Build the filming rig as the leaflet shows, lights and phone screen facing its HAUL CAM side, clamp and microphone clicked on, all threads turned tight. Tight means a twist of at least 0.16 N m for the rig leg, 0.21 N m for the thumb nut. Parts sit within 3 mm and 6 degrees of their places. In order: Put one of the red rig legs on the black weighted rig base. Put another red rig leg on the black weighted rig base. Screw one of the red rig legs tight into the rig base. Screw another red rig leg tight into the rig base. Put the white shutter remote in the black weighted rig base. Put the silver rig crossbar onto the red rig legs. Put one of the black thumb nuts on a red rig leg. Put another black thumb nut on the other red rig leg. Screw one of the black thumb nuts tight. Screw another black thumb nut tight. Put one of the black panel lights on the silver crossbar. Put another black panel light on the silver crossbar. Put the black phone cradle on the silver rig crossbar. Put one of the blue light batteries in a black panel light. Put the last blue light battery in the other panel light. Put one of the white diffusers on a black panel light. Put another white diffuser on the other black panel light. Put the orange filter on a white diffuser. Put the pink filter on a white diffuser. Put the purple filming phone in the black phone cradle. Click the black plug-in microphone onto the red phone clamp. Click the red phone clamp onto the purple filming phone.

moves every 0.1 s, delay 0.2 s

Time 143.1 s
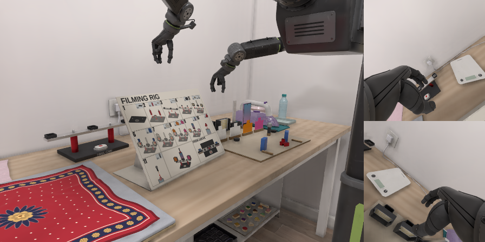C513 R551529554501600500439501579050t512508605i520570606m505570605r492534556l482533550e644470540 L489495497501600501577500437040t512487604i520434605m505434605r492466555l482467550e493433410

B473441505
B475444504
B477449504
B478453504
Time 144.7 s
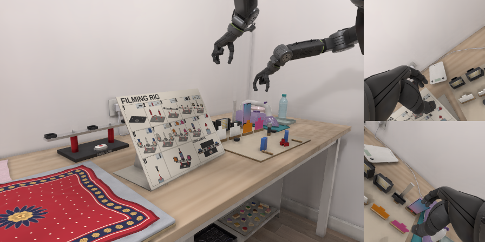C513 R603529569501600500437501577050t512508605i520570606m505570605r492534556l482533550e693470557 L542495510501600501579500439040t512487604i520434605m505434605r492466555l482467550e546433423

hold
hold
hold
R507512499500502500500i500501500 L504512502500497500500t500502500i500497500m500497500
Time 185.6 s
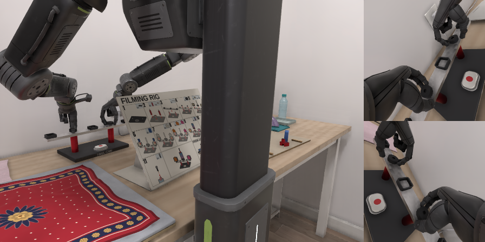C513 R419563516502600499401502515032t512517604i520562605m506562605r492534555l482533549e504478516 L392562483501600499551499414033t513483604i520438605m506438605r492466555l482468550e413507389

R499497500500466501500t500501500i500499500m500499500e503530488 L501500499500465501500t500499500i500501500m500502500
R500498500500457500500t500505500i500495500m500496500 L501500499500457501500t500496500i500505500m500506500
R502499500500447500500m500496500 L501500500500448501500
R502499497499454502500t500504500i500495500m500496500 L501499499499454501500t500496500i500505500m500506500e532503539
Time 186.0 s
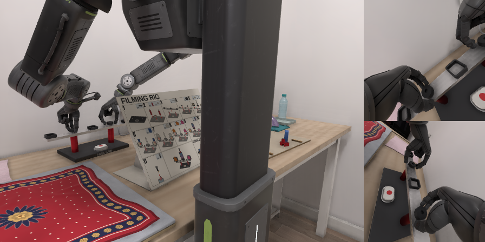C513 R418562517501600501403501475031t512517604i520561605m506561605r492534555l482533550e503483513 L391562483501600500582500442031t513483604i520439605m506439605r492466555l482468550e420511395

Rt500504500i500499500m500496500 L501499499499472501500t500497500i500499500m500500499
R501499497500505501500m500496500 L502499498499505501500t500501500i500501500m500502499
R501499498501535499500i500497499m499500500 L502499498499535501500t500497499i499503499m499504498l500500499
R501499498501548499500t501507498i500494499m500498499r500500498l500501498e530485525 L501499497499548500500t501492498i499506499m499507498r500500497l500500498
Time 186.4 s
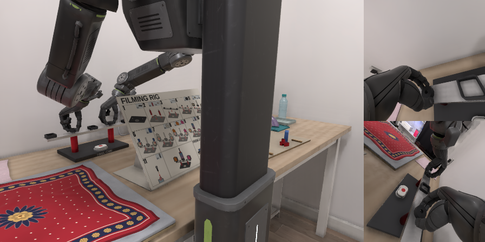C513 R418562517500600500423499436023t512522605i520559606m506556605r492534555l482533550e497487507 L391562484500600501599500483025t513479604i520442605m506442606r492466555l482468550e427512403

R501498497500548501500t502508498i499494499l501500498 L501499498500548500500
R502498496499542502500t503508498i499493499m500496499r500500497l501500498 L501499498500542500500t499493499l501500498
R502498496499538502500t503509498l501500498e503482509 L501499498501539500500t498494499r500500498l501499498
R502499495499539501500r500500498 L501499498500541499500r499500498
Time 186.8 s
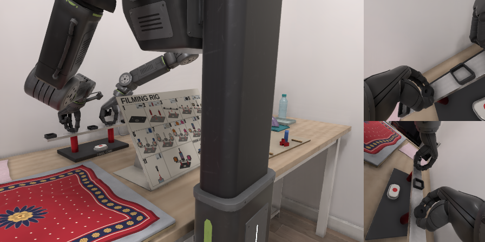C513 R418563517502600501402502479021t511523604i520557605m505555605r492534553l482533548e505481514 L391562484500600499579500439022t514478604i520443605m505443605r492466553l482468548e420512393

R501499495499543501500r500500498l500500498 L501499498500545499500r499500498l500500498
R500498497500549501500t504509498m500498499r499500498l500500498 L501499498500549499500
R500498498501557502500 L501500498500556499500r500500498l500500498
R499498498501564501500t507508498m500497499r500500498l500500498e485527479 L500500497500562499500
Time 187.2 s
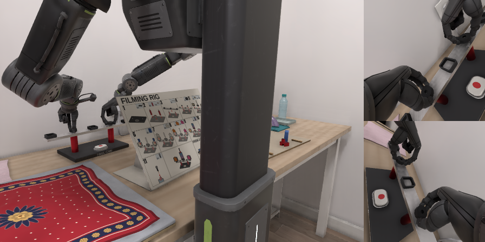C513 R419563517502600499403502524020t509523604i520557606m505555605r492534551l483533546e507483515 L391562484499600499543499410022t512478604i520443605m505443605r491466551l483467546e413507389

R499498498501568501500e471520474 L499499498500567499500
R499498498501565501500t505507499i499496499m500498499 L500498498501564499500t501496499i500503499m501505499r500500499
R499498497502546500500t501503500i500499500m500501500r500500501l500500501 L501498499502546498500t500499500i500501500m500501500r500499500
R499498497501520500500t499501500i500502500 L501498499502520498500t499501500i500499500m500499500r500500501
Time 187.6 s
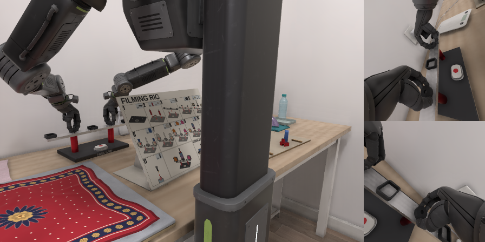C513 R419563517500600499442501581020t510522604i520555606m505554604r492534549l482533544e501490508 L391562483499600497476497403022t512477604i520444605m505443605r492466549l482467544e408499396

R500498498501485499500t500501499i500503500m500503500e505495507 L501499499501485499500t499501500l500500501
R501499498500458499500t502500499i500504500m500503500 L501499498500457501500t499502500i500498500m500498500
R502499499500440499500t502499500i500504500m500503500 L502499498500440501500t500503500i500498500m500498500
R502499499500435500500t502497500i500505500m500505500r500500501l500500501e523477524 L503498499502435500500t500503500i499497500m500497500
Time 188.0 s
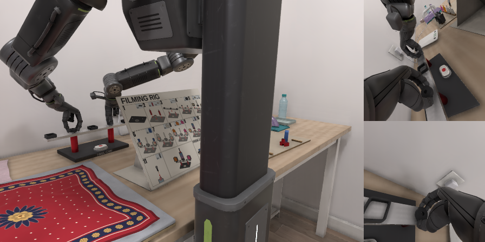C513 R418562516500600500456500590024t508520604i520558605m505556605r492534550l482533545e500490508 L391562483500600499459499409025t511479604i520442605m505441606r492466550l482467545e407499396

R502499500500438500500t502496501i500503500r500500502 L502498501503439500500
R502499499499445501500t502498501m500503501l500500501 L501498501503445501500i499498500
R502499500499451501500t502499500r500500502l500500501 L500498501502451501500
R501498501499458501500l500500501 L500498500502456501500t501501500r500500502l500500501
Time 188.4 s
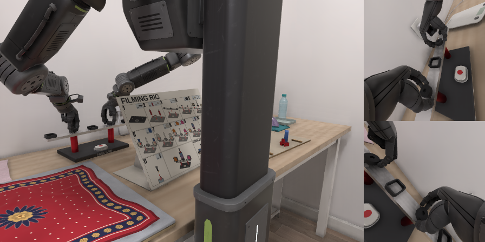C513 R418563516501600500408501540033t511516605i520562606m505561605r492533551l482533546e506482514 L392562483500600498527498404031t511482604i520438606m505437606r492466550l482467545e410504389

R500496503500463501500r500500502l500500501 L500498500501461501500m500501500l500500502
R499496502500467501500l500500501 L501499499500464501500l500500503
R499497500500466501500t500502500i500497500m500497500r500500503l501500503e502530488 L501499499500465501500t501499501i500503500m501503500r500500504l501500504
R501499499499457501500t500505500i500494500m500494500 L501499499500457501500t501496501i500506500m501506500
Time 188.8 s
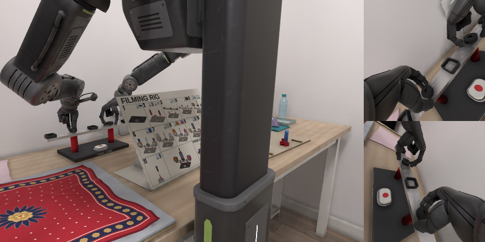C513 R419563517501600501400501493034t512516604i520562606m505562606r492533553l482533547e503478515 L391562483501600500569499428032t512482604i519437606m505438606r492466552l482467547e417510392

R502500499499448501500i500494500l500500502 L500498500500448501500
R502499498499455501500t500504500i500494500m500494500 L501499500500455501500t500494500i500501500m500506500e529501538
R501499496t500504500i500499500 Lt500498499i500502499m500502499
R501499497500505500500t500504500 L502499498499505501500t501493498i500504499m499503498r500500499l500500499
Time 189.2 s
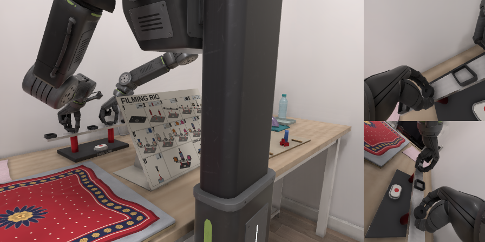C513 R418562517501600501415501447025t512520604i520558606m505557606r492533556l482533550e498487508 L391562484501600500595499469025t513480605i520442606m506443606r492466555l482467550e426512401

R502499498501535500500t501502499i499495499m500498499 L502499498499535501500t502490497i500505499m499505498r500500497l500500498
R502499498501548500500t501507498i499493498m500497498r500500498l500500499e533485527 L501499498500548501500t501493498
R502498497500548501500t502508498i499492498m500495498l501500498 L501499498500548500500t500493498i499505499r500500498l501500498
R502498497499542502500r500500497 L501498499500542500500r500500498l501500498
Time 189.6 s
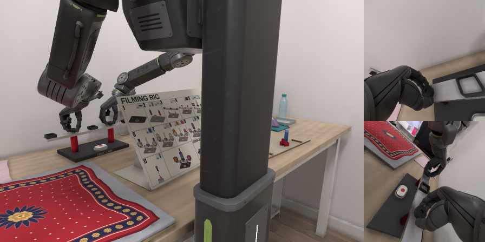C513 R418563517502600501412502453021t512522604i520558606m505554606r492533556l482533550e503486511 L391562484500600499593500463022t514477604i520442605m505443605r492466553l482467549e424513397

R502498496499539502500m500496499l501500498e503482510 L501498499500540500500t499493499i499506499r500500498
R502498496499540501500i499494499m500497499r500500498l500500498 L501498499501541499500r500500498l500500498
R501498496500543501500r500500498l500500498 L501498498501544499500
R500498497500548501500 L501499498500549499500i500505499r500500498l500500498
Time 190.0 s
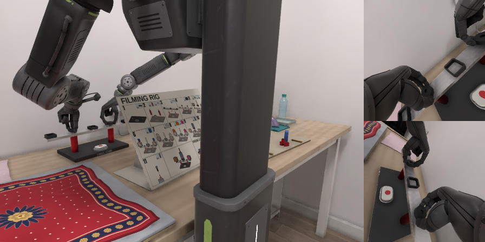C513 R419563517501600500400501500020t511522604i520556605m505554605r492533553l483533547e505479516 L391562484499600499564500423022t514477604i520443605m505443606r492466551l483467547e417510390

R500498498501556502500t505508498r500500498l500500498 L501499498500556499500
R500498498501563502500 L500499498500562499500
R500498498501569501500r500500498l500501498e472521473 L500499498501567499500m501506498r500499499l500499499
R500498498501565501500t504506499i499496499m500498499 L500498499502564499500t501495499i499503499m501505498
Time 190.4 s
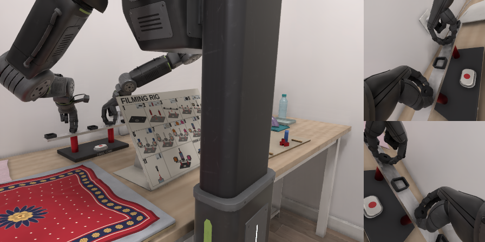C513 R419563517501600499415502553020t510522604i520556606m505554605r492533550l482533545e506488512 L392562483499600498513498401022t512477604i520443605m504442606r492466549l482467545e408503390

R500498497501546500500t501502500i500499500m500499500r500500501l500500501 L501498499502546498500t500499500i500501500m500501500r499500500l500501500
Rt500501500i500501500m500501500 Lt500501500i500499500m499499500r500501501l500501501
R500498497501509499500t501500500i500503500m500502500 L502498499501509499500t499501500i500499500m499498500
Rt501499500i500503500m500503500 Lt499502500i500498500m500498500
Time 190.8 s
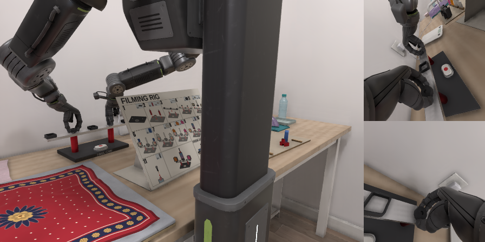C513 R419562517499600499465501594022t509520604i520555606m505554605r492533550l482534545e498492505 L391562483499600499451499413023t512478605i520443605m505442606r492466548l482467544e409497401

Rt501498500i500503500m500503500 Lt500502500i500497500m500497500
Rt501496500i500506500m500507500r500500501l500500501 Lt500504500i500496500m500497500
Rt502497500i500504500r500500502l500499502 Lr500500501l500500501
Rt502499500m500504500l500499503 Lm501499500r500500502l501501502
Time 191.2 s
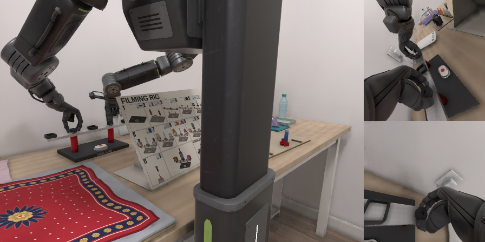C513 R418562516500600500469500595027t510518604i520559606m505558606r492533550l482533545e497492504 L391562483500600500447500415028t512480605i520440606m504439606r492467549l482467545e409497402

Rt502500500r500500502l500500503 Lr500499504l501501502
R501499500500486500500m500499499 L501499499499486501500t501501500r500500504
R501499500500465500500r500500502e518490518 L500499499499464501500r499500503l500500501
R501499500500446500500l500500501 L501499499500445501500l500500501
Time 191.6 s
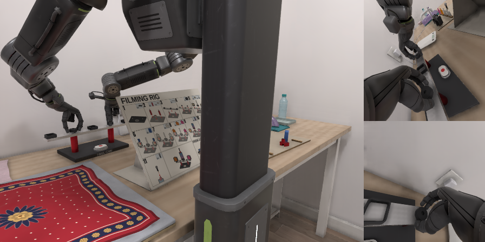C513 R418562516500600500468500595033t512517604i520562606m505563606r492533553l482533549e498492504 L391562483500600500447500415033t512483605i520438605m505438606r492466552l483468547e408497401

R502499499500435501500r499501502 L503498499501436500500r500500501l500500501
R502499499499435501500e519475523 L504498500503437500500r500500501l500500501
R502499499499441501500 L503497501503442500500l500500501
R502499500499447501500 L501498501503447501500
